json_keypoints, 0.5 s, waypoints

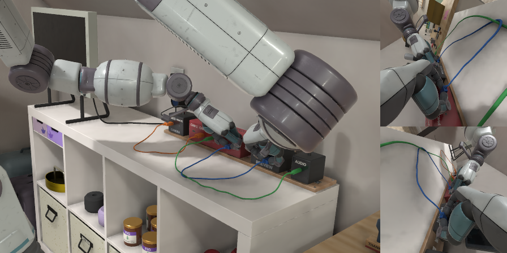R 680 -232 47, 61 -5 -79, 14 99 5, 5, tips 27 39 133, 27 74 135, 9 56 79. L 704 -83 47, 60 -15 -79, 16 98 -6, 5, tips 27 -39 132, 27 -74 134, 9 -56 79. Camera -395 -849 493, 73 63 -28, 66 -75 3
{"right": {"points": [606.7, -226.9, 142.3, 678.2, -244.9, 46.8, 681.6, -220.0, 48.0], "thumb": [26.7, 39.1, 132.5], "index": [27.4, 73.7, 135.1], "middle": [8.7, 55.8, 78.9]}, "left": {"points": [631.8, -65.2, 141.0, 705.9, -70.6, 45.9, 701.7, -95.7, 47.5], "thumb": [26.9, -38.9, 132.0], "index": [26.8, -73.8, 134.4], "middle": [8.7, -55.6, 78.8]}}

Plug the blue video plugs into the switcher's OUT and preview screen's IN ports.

{"right": {"points": [619.9, -229.0, 140.3, 691.7, -244.5, 44.9, 694.6, -224.7, 45.9], "thumb": [25.8, 58.4, 124.1], "index": [30.9, 55.8, 125.6], "middle": [8.8, 55.5, 78.2]}, "left": {"points": [647.8, -66.3, 138.0, 720.1, -74.1, 42.0, 717.0, -93.8, 43.4], "thumb": [25.9, -56.0, 124.7], "index": [29.8, -57.8, 125.7], "middle": [8.8, -55.3, 78.1]}}
